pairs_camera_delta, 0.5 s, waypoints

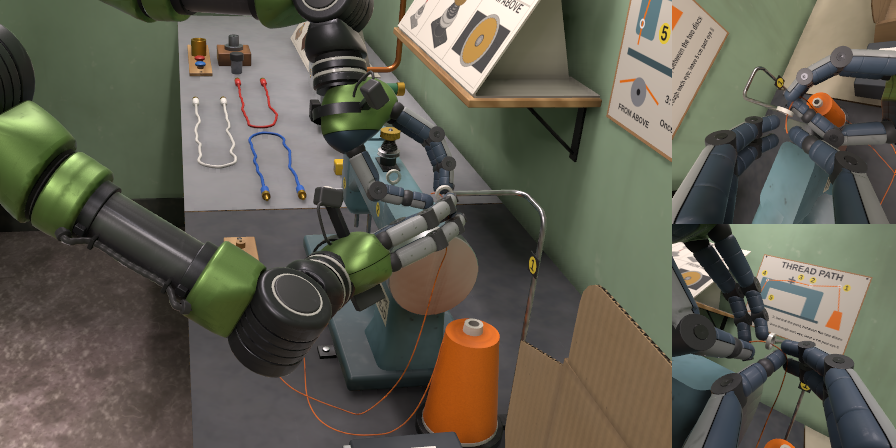R 116 -11 871, 85 -44 30, 33 1 -94, 0, tips 0 -6 145, 12 5 146, -12 5 146. L 103 -38 906, 70 72 3, -71 69 -16, 10, tips 0 14 145, 12 -13 147, -12 -13 146. Base. Camera 618, 5 -90 -44

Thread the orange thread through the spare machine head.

R: position x=+0 y=+0 z=+0 grip=+1 thumb thumb_x=+0 thumb_y=+1 thumb_z=+0 index index_x=+0 index_y=+0 index_z=+1 middle middle_x=+0 middle_y=+1 middle_z=+1 | L: position x=+0 y=+0 z=+0 grip=-9 thumb thumb_x=+0 thumb_y=-8 thumb_z=+0 index index_x=+0 index_y=+9 index_z=-1 middle middle_x=+0 middle_y=+8 middle_z=+0 | base forward=+0 left=+0 turn_left=+0.0
